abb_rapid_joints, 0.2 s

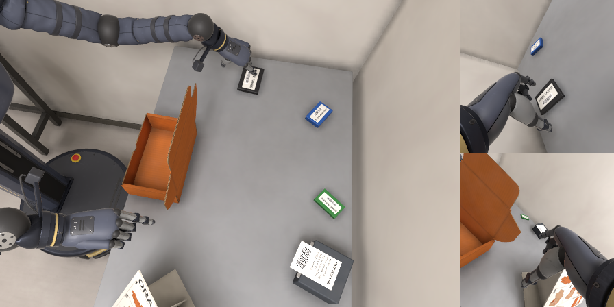R joints 53 62 -50 129 43 -64 46, 528 -195 1031, 29 10 -95, 90 29 31, 72, tips 15 -13 123, 15 106 124, 6 44 74, -10 40 66, -21 39 60. L joints 40 29 -14 74 19 -70 -9, 684 399 888, 5 32 -95, -99 13 -1, 67, tips 15 9 124, 15 -102 124, 6 -44 74, -10 -40 66, -21 -39 60. Torso joints 698. Base. Camera 762 -294 1732, -5 41 -91, 98 18 2
T_ROB_R: MoveAbsJ [53.2,61.8,-50.2,128.8,43.4,-63.9,45.8], vmax, fine, tool0;
T_ROB_R: g_MoveTo 72.3;
T_ROB_R: Set_thumb [15.3,-12.6,122.9];
T_ROB_R: Set_index [15.3,105.5,123.6];
T_ROB_R: Set_middle [6.2,43.8,74.4];
T_ROB_R: Set_ring [-10.0,40.2,66.3];
T_ROB_R: Set_little [-20.9,38.8,59.8];
T_ROB_L: MoveAbsJ [40.5,28.7,-14.4,74.1,19.3,-70.4,-9.0], vmax, fine, tool0;
T_ROB_L: g_MoveTo 66.6;
T_ROB_L: Set_thumb [14.8,8.6,123.9];
T_ROB_L: Set_index [15.3,-102.4,124.5];
T_ROB_L: Set_middle [5.9,-43.6,74.5];
T_ROB_L: Set_ring [-9.7,-40.0,66.3];
T_ROB_L: Set_little [-21.5,-39.0,60.0];
Set_torso [697.5];
Set_base [0.0,0.0,0.0];

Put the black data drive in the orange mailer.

T_ROB_R: MoveAbsJ [53.2,61.9,-50.2,128.8,43.5,-63.9,45.8], vmax, fine, tool0;
T_ROB_R: Set_thumb [15.4,-12.2,123.2];
T_ROB_R: Set_index [15.1,105.9,124.1];
T_ROB_R: Set_middle [6.2,43.7,73.8];
T_ROB_R: Set_ring [-10.1,40.6,66.5];
T_ROB_R: Set_little [-21.4,38.8,60.3];
T_ROB_L: MoveAbsJ [48.8,25.9,-16.3,58.5,16.3,-64.4,-10.5], vmax, fine, tool0;
T_ROB_L: g_MoveTo 66.8;
T_ROB_L: Set_thumb [14.8,8.7,123.8];
T_ROB_L: Set_index [15.2,-102.2,124.5];
T_ROB_L: Set_middle [5.9,-43.6,74.4];
T_ROB_L: Set_ring [-9.7,-40.1,66.2];
T_ROB_L: Set_little [-21.3,-39.1,60.2];
